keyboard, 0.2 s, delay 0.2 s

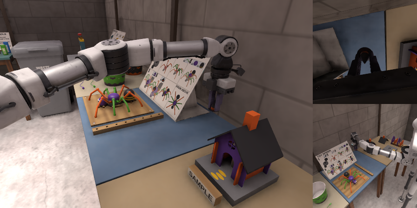R 226 316 615, 0 100 0, 49 0 -87, 21. Base. Camera 414, 0 45 89, 100 -1 0

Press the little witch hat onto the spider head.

> a45 r19 w14 q2 x21
